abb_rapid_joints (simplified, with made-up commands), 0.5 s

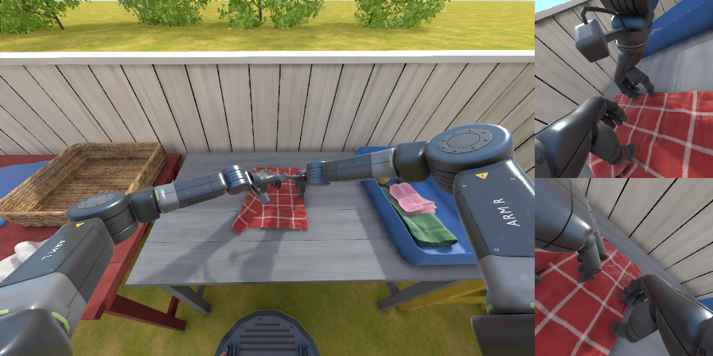R joints 98 24 -131 84 53 -39 87, 587 -136 807, -1 0 -100, 100 5 -1, 42, tips 16 18 125, 21 75 125, 4 75 126, -13 76 121, -28 78 109. L joints 69 26 -86 85 48 -34 28, 561 -19 833, 17 -17 -97, -69 69 -24, 42, tips 15 -18 124, 21 -75 125, 4 -75 126, -13 -76 121, -28 -77 109. Torso joints 290. Base. Head 0 43. Camera 97 0 1383, 70 0 -71, 0 -100 0
T_ROB_R: MoveAbsJ [98.2,23.6,-131.4,84.2,52.7,-38.6,87.5], v10, fine, tool0;
T_ROB_R: g_MoveTo 42.5;
T_ROB_R: Set_thumb [15.5,17.9,124.7];
T_ROB_R: Set_index [20.8,75.4,125.4];
T_ROB_R: Set_middle [4.1,75.3,125.8];
T_ROB_R: Set_ring [-12.7,75.6,121.2];
T_ROB_R: Set_little [-27.8,77.9,109.0];
T_ROB_L: MoveAbsJ [68.6,25.6,-86.0,85.2,47.8,-34.0,27.8], v10, fine, tool0;
T_ROB_L: g_MoveTo 42.0;
T_ROB_L: Set_thumb [15.0,-18.2,124.3];
T_ROB_L: Set_index [20.9,-75.1,125.4];
T_ROB_L: Set_middle [4.2,-75.3,125.6];
T_ROB_L: Set_ring [-12.5,-75.8,121.4];
T_ROB_L: Set_little [-27.9,-77.3,109.2];
Set_torso [290.4];
Set_base [0.0,0.0,0.0];
Set_head [0.0,43.0];

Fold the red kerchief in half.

T_ROB_R: MoveAbsJ [95.1,24.6,-128.0,83.3,50.8,-40.3,86.2], v30, fine, tool0;
T_ROB_R: g_MoveTo 42.4;
T_ROB_R: Set_thumb [15.5,18.0,124.7];
T_ROB_R: Set_index [20.8,75.2,125.3];
T_ROB_R: Set_middle [4.1,75.4,125.7];
T_ROB_R: Set_little [-27.7,78.0,109.0];
T_ROB_L: g_MoveTo 42.2;
T_ROB_L: Set_thumb [15.0,-18.3,124.6];
T_ROB_L: Set_index [20.9,-75.2,125.4];
T_ROB_L: Set_middle [4.2,-75.4,125.5];
T_ROB_L: Set_ring [-12.5,-75.3,121.3];
Set_base [0.0,-0.1,0.0];
